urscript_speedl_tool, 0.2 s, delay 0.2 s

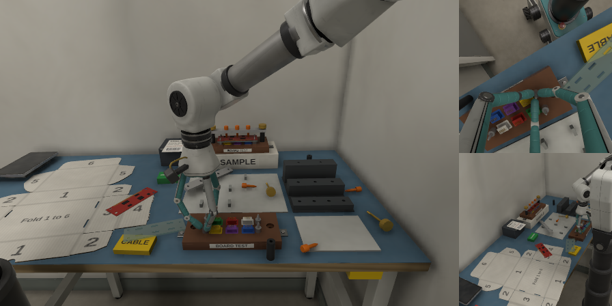R -72 393 479, 0 100 0, -48 0 88, 8, tips 0 -9 198, 10 5 198, -10 4 199. Base. Camera 435, -2 41 91, 100 4 0

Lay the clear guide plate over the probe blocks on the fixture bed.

speedl(in_tool([0.000, 0.000, -0.031, 0.00, 0.00, 0.00]), a=5)
rq_move(229)
set_thumb([0.000, -0.007, 0.005])
set_index([0.008, 0.003, 0.005])
set_middle([-0.006, 0.008, 0.005])
set_base([0.000, 0.000, 0.00])
